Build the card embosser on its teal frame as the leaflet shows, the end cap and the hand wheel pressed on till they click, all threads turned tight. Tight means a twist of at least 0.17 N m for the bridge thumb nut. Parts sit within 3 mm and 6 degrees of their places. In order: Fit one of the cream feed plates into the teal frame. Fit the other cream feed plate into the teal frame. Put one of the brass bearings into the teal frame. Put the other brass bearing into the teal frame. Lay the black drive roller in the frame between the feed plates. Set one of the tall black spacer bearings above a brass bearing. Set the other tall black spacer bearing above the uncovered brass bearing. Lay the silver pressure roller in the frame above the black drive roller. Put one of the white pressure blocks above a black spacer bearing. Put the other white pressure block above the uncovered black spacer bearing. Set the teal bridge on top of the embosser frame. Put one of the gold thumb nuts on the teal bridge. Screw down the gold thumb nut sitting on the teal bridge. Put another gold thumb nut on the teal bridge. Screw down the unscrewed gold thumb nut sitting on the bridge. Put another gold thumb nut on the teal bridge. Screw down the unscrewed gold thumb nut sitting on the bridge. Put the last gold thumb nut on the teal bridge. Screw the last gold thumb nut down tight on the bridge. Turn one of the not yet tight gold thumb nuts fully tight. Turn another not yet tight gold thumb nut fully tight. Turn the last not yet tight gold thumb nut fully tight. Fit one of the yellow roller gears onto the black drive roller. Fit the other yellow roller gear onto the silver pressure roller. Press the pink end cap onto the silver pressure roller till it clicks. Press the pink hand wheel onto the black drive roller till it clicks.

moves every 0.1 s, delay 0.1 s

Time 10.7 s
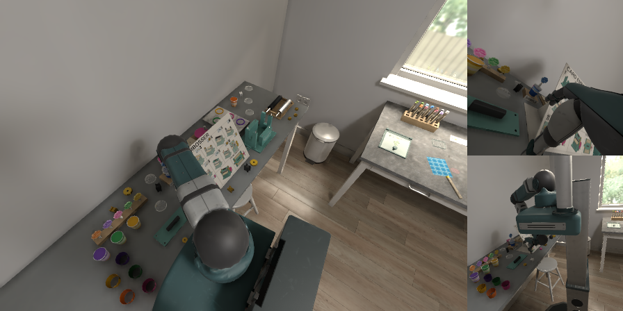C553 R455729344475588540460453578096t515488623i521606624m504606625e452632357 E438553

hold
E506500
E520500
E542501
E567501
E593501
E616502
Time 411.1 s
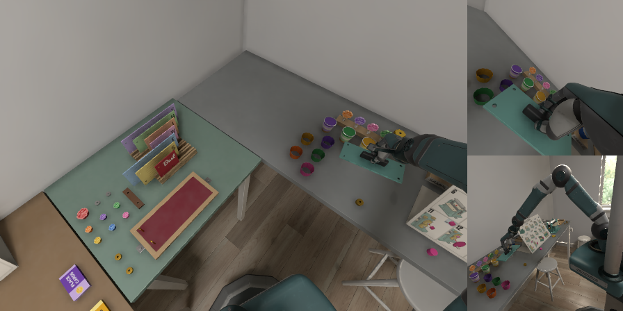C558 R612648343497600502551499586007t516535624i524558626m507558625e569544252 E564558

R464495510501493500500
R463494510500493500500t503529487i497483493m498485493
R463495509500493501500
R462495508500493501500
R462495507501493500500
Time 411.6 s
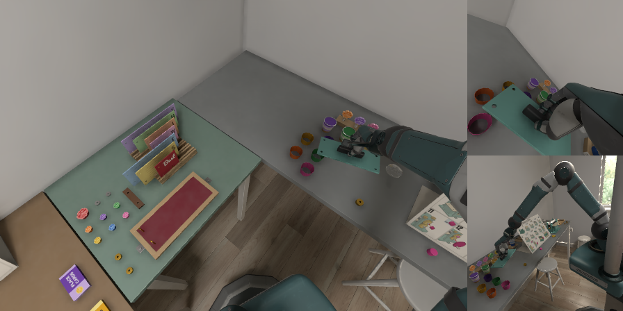C558 R593646348497600502540499592007t515535624i525558625m505558625e562541252 E564558

R462494506501493500500
R462494504500493501500
R462494503500493501500
R462494503500493500500
R462494502501493500500
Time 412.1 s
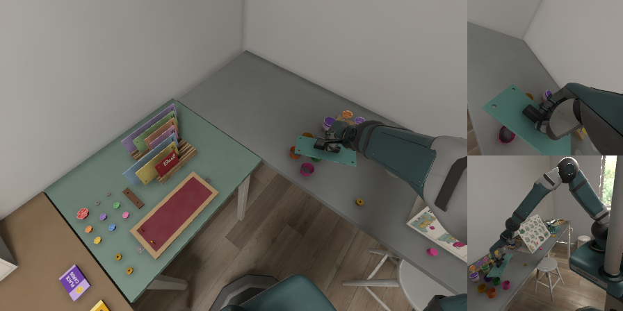C558 R574643350496600503528498596007t515535624i525557625m505558625e556539251 E564558

R462495501501493501500
R462495499500493501500
R462494498500493501500
R462494498500493500500
R462494496500493500500
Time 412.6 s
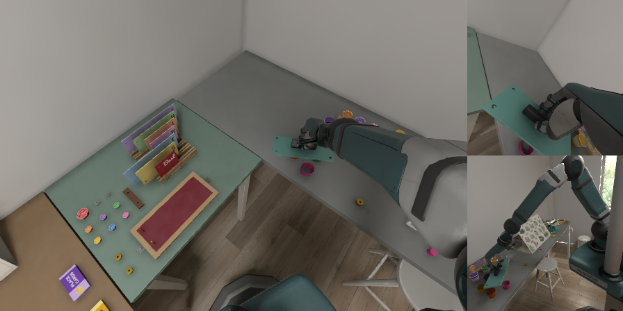C558 R554641350496600503515498599007t515535624i525557625m505558625e550538249 E564558

R462494495500493501500
R462494494501493501500
R462494493501493500500
R463495492500493500500
R463495491500493501500
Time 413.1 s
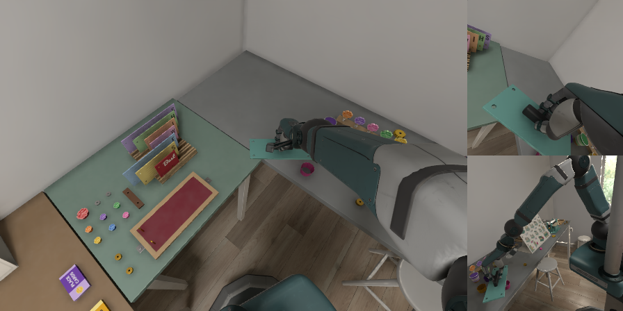C558 R535638348495600503502497600007t515535624i525557625m505558625e544536245 E564558

R463494490500493501500
R463494489500493500500i495483492
R464494488500493500500
R465494488500493501500
R470495489500494501500
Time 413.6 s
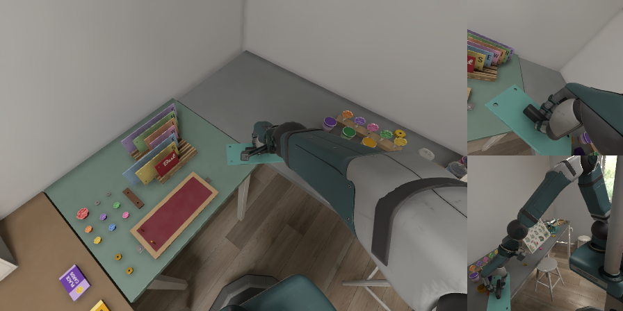C558 R516636342494600502489497599007t515535624i522558625m505558625e540534242 E564558

R477496491500495500500
R487497494
hold
hold
hold
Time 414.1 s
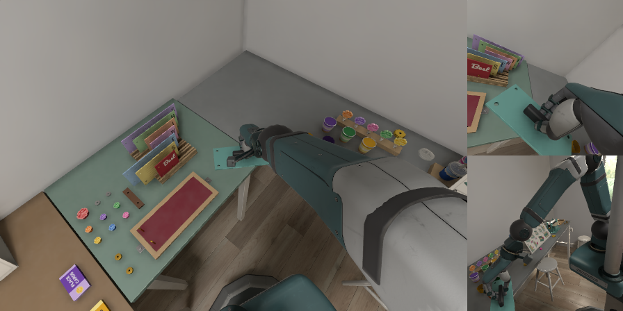C558 R509635339494600502483497599007t515535624i522558625m505558625e537533239 E564558

hold
R500499500 B500500495
B500500487
B500500477
R501499500 B500500468
B500500459
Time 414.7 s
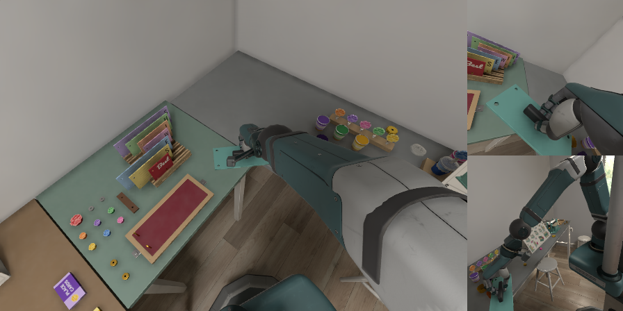C558 R509635339494600502483497599007t515535624i522558625m505558625e538533239 E564558

R501499500 B500500450
B500500443
B500500436
R501499499 B500500430
B500500425
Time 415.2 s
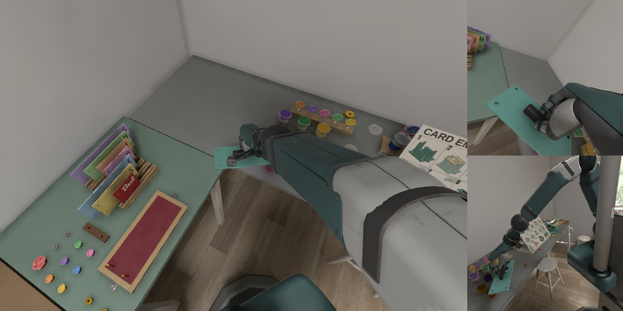C558 R509635339494600502483497599007t515535624i522558625m505558625e537533240 E564558

B500500422
Rt502529487i499483493 B500500419
R501499500 B500500418
B500500417
B500500417
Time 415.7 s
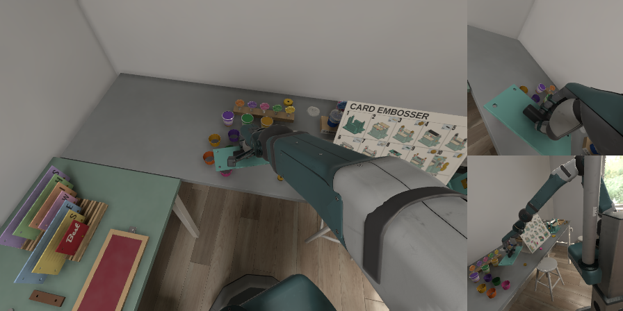C558 R509635339494600502484497599007t515535624i524558625m505558625e536533240 E564558

B500500418
B500500421
B500500425
B500500430
B500500437
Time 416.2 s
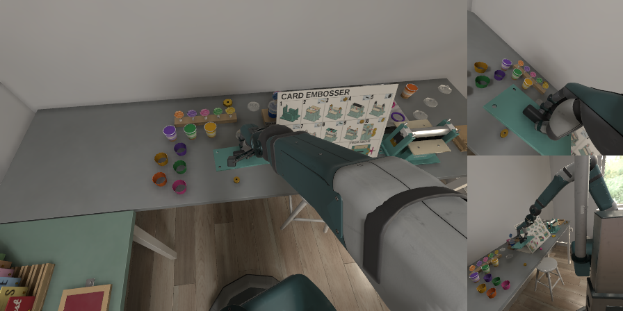C558 R509635339494600502484497599007t515535624i524558625m505558625e538533239 E564558

B500500443
R499499499 B500500450
B500500458
B500500468
B500500477
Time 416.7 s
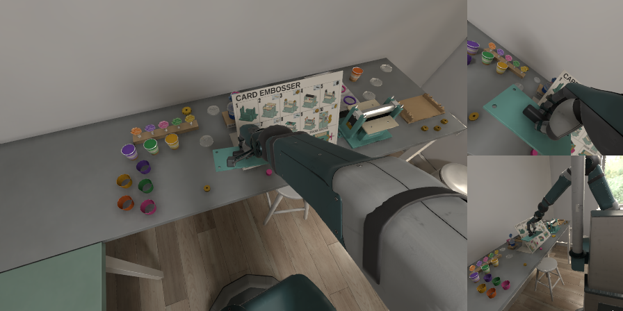C558 R509635339494600502483497599007t515535624i524558625m505558625e537533239 E564558

B500500486
R499499500
B504500500
B510500502
B518500502
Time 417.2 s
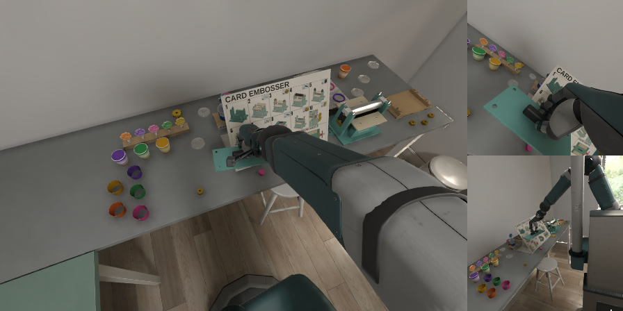C558 R509635339494600502483497599007t515535624i524558625m505558625e538533240 E564558

B525500502
B532500502
B538500503
B543500503
B549500503
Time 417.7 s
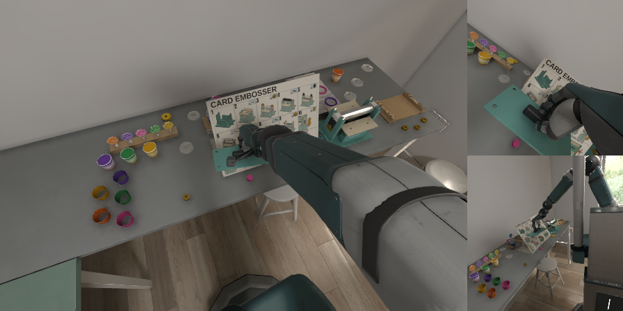C558 R509635339494600502483497599007t515535624i524558625m505558625e536533239 E564558

B554500503
B559500504
B563500504
B566500504
B569500504
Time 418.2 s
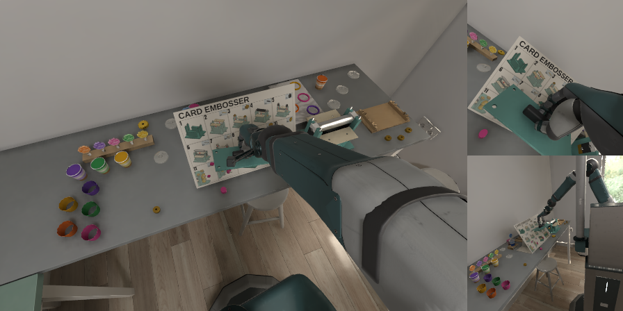C558 R509635339494600502483497599007t515535624i524558625m505558625e538533240 E564558

B571500505
B573500505
B575500505
Rt503529487i496482492m500485492 B575500504
B574500504
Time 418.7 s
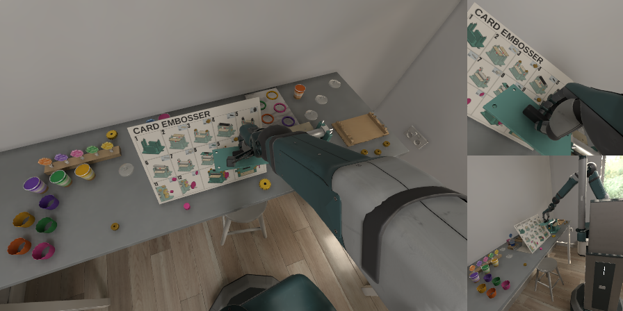C558 R509635339494600502483497599007t515535624i524558625m505558625e534533238 E564558

B573501505
B572501505
Ri499483493 B569500503
B566500501
B563500503
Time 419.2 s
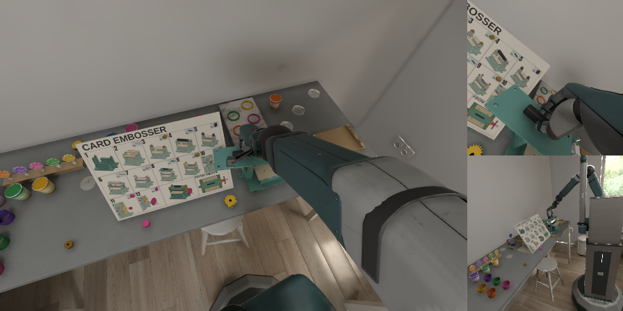C558 R508635339494600502483497599007t514535624i522558625m505558625e534533238 E564558

B559500504
B554500503
B549500503
B544500503
B538500503
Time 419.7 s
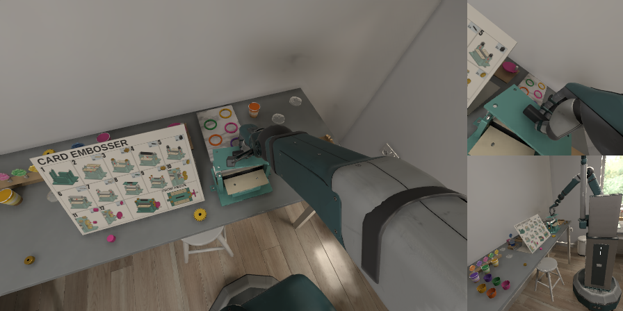C558 R508635339494600502483497599007t514535624i522558625m505558625e535533238 E564558

B532500502
B525500502
B518500501
B511500500
hold
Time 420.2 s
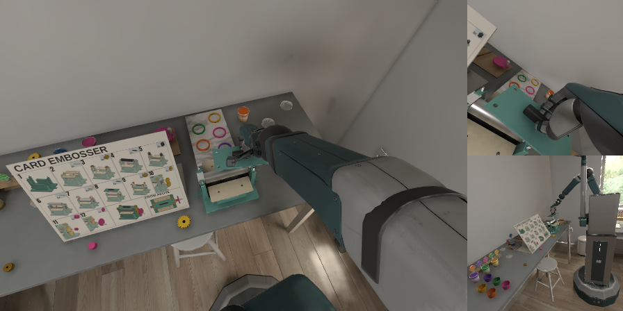C558 R508635339494600502483497599007t514535624i522558625m505558625e537533239 E564558

hold
hold
B500500500
hold
hold
